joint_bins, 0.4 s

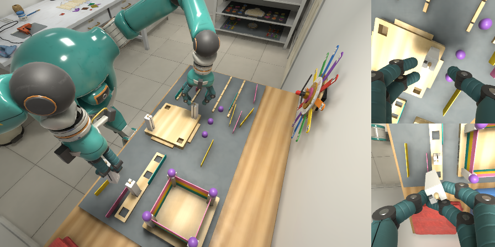R joints 152 76 -97 93 119 -101 44, 503 -238 247, 0 -3 -100, 100 7 -1, 3, tips 0 -12 144, 12 19 147, -12 -4 143. L joints 149 61 -112 89 -54 82 72, 533 157 136, -10 -1 -99, 91 41 -10, 41, tips 0 30 146, 12 -30 147, -12 -27 146. Torso joints 344. Camera 774 -295 651, -34 52 -79, 85 52 -3

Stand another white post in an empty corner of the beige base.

140 90 139 131 143 128 119 0 128 128 128 128 128 128 128 129 129 119 142 124 97 121 140 62 83 128 128 128 128 128 128 128 128 128 128
